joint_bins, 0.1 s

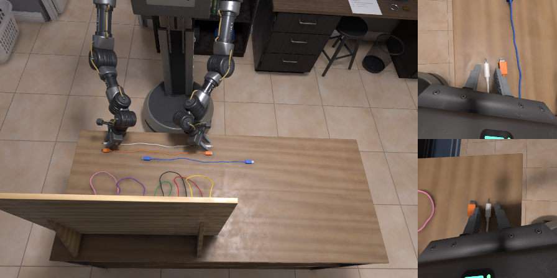R joints 40 10 -45 56 4 -92 101, 639 -291 23, 15 -55 -82, -97 -26 0, 32. L joints 45 0 -49 47 -7 -94 118, 635 187 22, 15 55 -82, 96 -26 0, 31. Torso joints 840. Base. Camera 1241 117 1261, -46 6 -89, 0 100 7

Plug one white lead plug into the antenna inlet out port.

128 127 128 126 128 130 128 73 128 128 128 127 128 129 128 73 128 128 128 128
